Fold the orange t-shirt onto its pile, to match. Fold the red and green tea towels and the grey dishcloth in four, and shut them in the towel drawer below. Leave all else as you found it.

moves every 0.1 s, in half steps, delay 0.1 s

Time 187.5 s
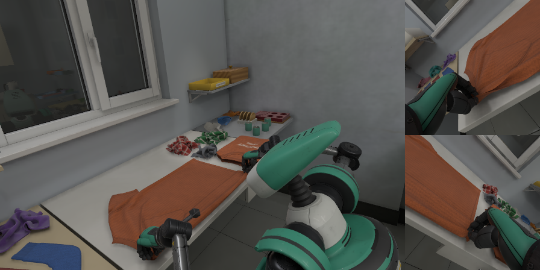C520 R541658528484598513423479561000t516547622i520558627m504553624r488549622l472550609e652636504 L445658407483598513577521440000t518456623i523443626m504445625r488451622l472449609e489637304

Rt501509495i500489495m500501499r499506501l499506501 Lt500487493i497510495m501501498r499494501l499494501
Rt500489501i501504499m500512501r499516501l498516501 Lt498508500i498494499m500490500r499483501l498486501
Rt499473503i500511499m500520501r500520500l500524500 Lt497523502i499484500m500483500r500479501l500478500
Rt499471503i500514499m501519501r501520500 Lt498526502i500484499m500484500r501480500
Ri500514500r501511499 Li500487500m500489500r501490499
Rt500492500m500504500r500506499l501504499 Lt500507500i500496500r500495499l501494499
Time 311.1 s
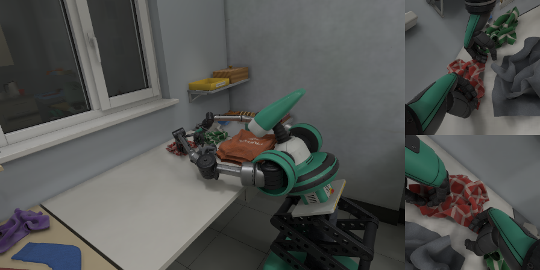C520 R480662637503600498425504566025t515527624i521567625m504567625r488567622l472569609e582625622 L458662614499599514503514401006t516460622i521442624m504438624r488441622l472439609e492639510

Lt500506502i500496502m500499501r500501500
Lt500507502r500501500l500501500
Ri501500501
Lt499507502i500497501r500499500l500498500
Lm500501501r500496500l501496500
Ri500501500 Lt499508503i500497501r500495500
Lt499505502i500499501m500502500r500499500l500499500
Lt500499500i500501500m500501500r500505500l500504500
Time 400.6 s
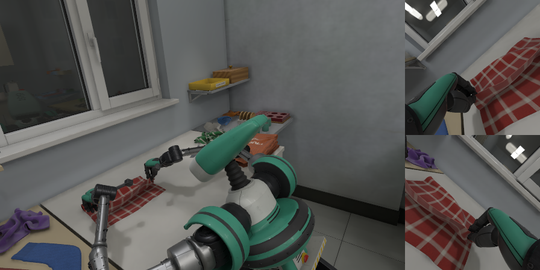C520 R421650513471594516417467546000t513544624i521550626m504552626r487547622l472549610e527630540 L380650461477594524565533431000t515448620i521443626m504449624r487451622l473449610e427641354

R513514489 L513514489
R507508495499500498500 L507508495
L504502499
hold
hold
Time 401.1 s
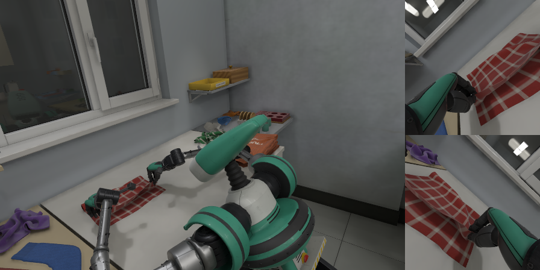C520 R423653511473595516417469547000t513544624i521550626m504552626r487547622l472549610e528631541 L382653459479595522565531431000t515448620i521443626m504449624r487451622l473449610e428641352

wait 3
R503502497499500498500 L502502499
R505504496 L503504497497500499500
R507508495499500496500 L506508493497500497500
R509510495498502494500 L510510492496500495500
R512512491495500493500 L511514489496500495500
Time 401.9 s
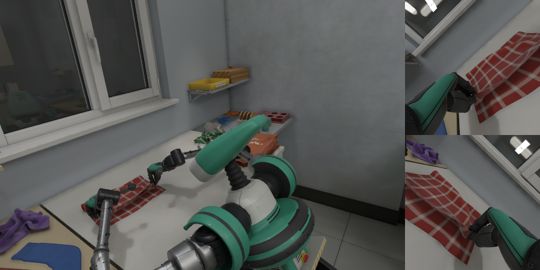C520 R425655510475596515417471547000t513544624i521550626m504552626r487547622l472549610e527631541 L384655458481596520566528430000t515448620i521443626m504449624r487451622l473449610e428641352

R513514489495500493500 L511514489493500494500
R515514490495500493500 L513514489493500494500
R515514488495500491500e503496501 L513514491493500494500
R513512491495500491500 L513512489493500494500
R512510491497500493500 L512510491493500494500
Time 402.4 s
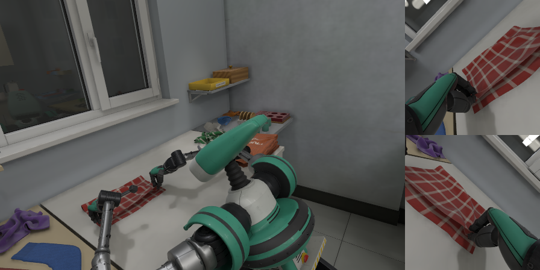C520 R428659507482598510415479548000t513544624i521550626m504552626r487547622l472549610e528631541 L387659455485598515567521429000t515448620i521443626m504449624r487451622l473449610e429641351

R510508492498500494500 L508506493494500496500
R506504493498500494500 L505504496497500497500
L503502497
hold
hold
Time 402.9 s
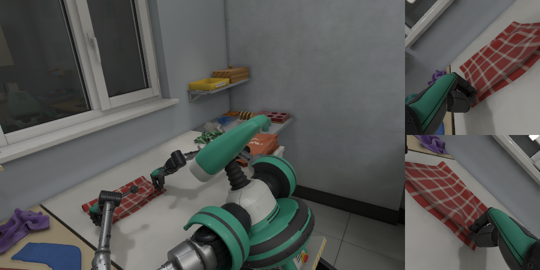C520 R430660506485598509414483548000t513544624i521550626m504552626r487547622l472549610e527631540 L388660454488598513568518429000t515448620i521443626m504449624r487451622l473449610e429641350

hold
Rt505526488i499484493m500492496r500502500l500502500 Lt503487493i498517493m501503498r500499500l500499500
Rt504511495i500497499m500499498r500507500l499506500 Lt501500499i499508496m500497500r500493500l499493500
Rt503492500i501508500m500508499r500513500l499517501 Lt500516503i500498498m500490501r500490500l499491500
Rt503485501i501512501m500510500l500513500 Lt500521504i500494499m500489501r500486501l500487500
Rt503485501i501514500m500511500r500507499 Lt501523505i500493500m500490502r500492500l500491500
Ri500508499m500506500r500506500l501504499 Lt500513502r500495500
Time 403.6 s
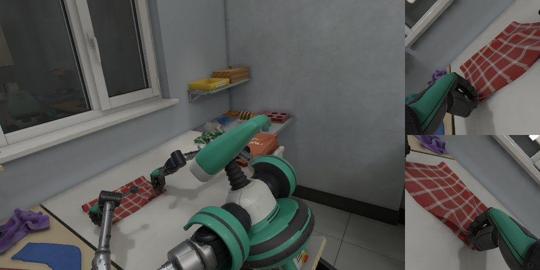C520 R430660506485598509414483548015t515532625i521562626m504562625r487559622l472563610e527631540 L388660454488598513568518429014t515467624i521438625m504438625r487438622l472436610e429641350

Rt500498500i500502499m500502500 Lt500503501i500498501
hold
R506500498t500499500i500501500m500501500r500502500l500502500 L503498497499500498500t500499500i500499500m500499500r500498500l501498500
R512500493499500498500t500499500i500501500r500502500 L510498492497500497500
R521498488497500497500t500496500i500503500m500503500r500504500l500504500 L518498485497500497500t500503500i500497500m500497500r500496500l500496500
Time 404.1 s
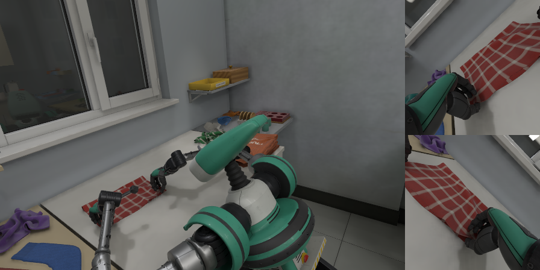C520 R431660506486599509414483548021t515529624i521565625m504565625r487565622l472567609e528631541 L389660453489599512568516428020t515471625i521435625m504436626r487435622l473433610e429641350

R530494482496500495500t500497500m500503500 L527496477497500497500m500497500
R535486484t500495500i500505500m500505500r500505500l500505500 L529486476t500505500i500496500m500496500r500496500l500495500
R535472491 L524474480i500496500m500496500r500496500
R529460504500498500500t500496500i500504500m500504500r500504500l500504500 L519462488500504500500t500504500l500496500
R525454514501496502500e527482509 L512454498500506500500i500497500m500497500r500497500
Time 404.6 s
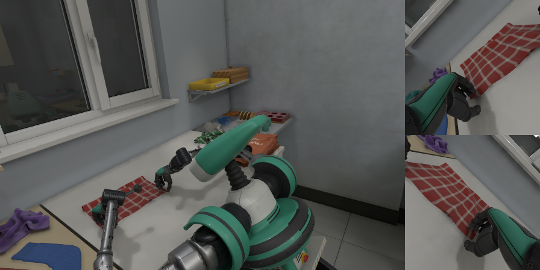C520 R439655503487599507414485548032t515524624i521570625m504570625r487571622l472573609e531630542 L395656448490599511567515428031t515476625i521430626m504430626r487429622l473428610e432639346

R521448522503494501500t500497500i500503500m500503500r500503500l500503500e531478509 L507450502500508500500t500503500i500497500m500497500r500497500l500497500
R520446524503492501500 L506448504503510501500
R519444527501490502500t500497500i500503500m500502500r500503500l500503500 L506450504503512503500t500503500i500497500m500497500r500497500l500497500
R520450529501490504500 L506454504503510503500
R518452530501492504500m500501500 L504458505503508501500t500502500
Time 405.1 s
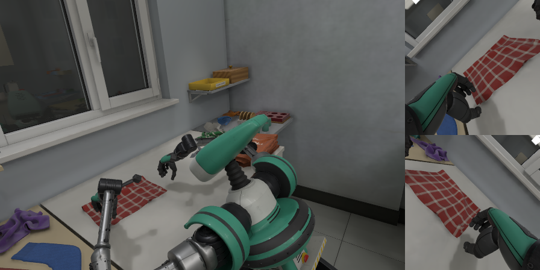C520 R444642510484598508411483542039t515520624i521574625m504574625r487575622l472577609e540626545 L397643449489599513561517422039t515480625i521426626m504426626r487425622l472424610e430637349

R517456532501492502500m500501500 L502460506503508501500
R514458535501492502500m500501500 L499462509503508501500t500501500m500499500l500499500
R513460538501494502500 L496464512503508501500
R510462543501494502500t500499500i500501500m500501500r500501500l500501500 L494466517503508503500t500501500i500499500r500499500
R509464546501492502500 L490468519503508503500e489490521
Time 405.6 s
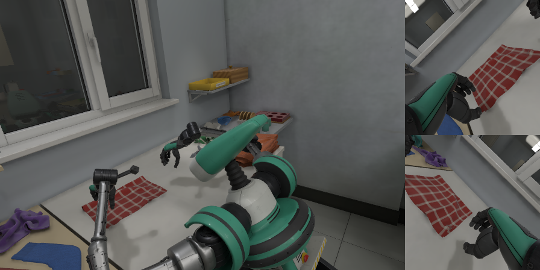C520 R447631519482598507409481536041t515519624i521575625m504575625r487575622l472577609e546625546 L396634452489598516555520419041t515481625i521425626m504425626r487425622l472423610e427636354

R506464549501492502500m500501500 L489470521503508503500t500501500m500499500l500499500
R505466552501494502500 L488472524503508503500
R505470552501494502500t500499500i500501500r500501500e518494502 L485476523503506501500t500501500i500499500r500499500
R503474548501494502500 L485478523503504501500
R502480540501494502500 L488482520503504503500
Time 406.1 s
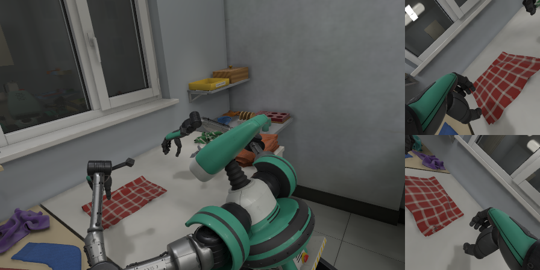C520 R448623532481598507407480530043t514518624i521576625m504576625r487577622l472578609e551624547 L392627458489598519549522416043t514482625i521424626m504424626r487423622l472422610e424635361

R501484530 L491488514
R501492519500498500500 L494494507503502501500
L497496503
hold
hold
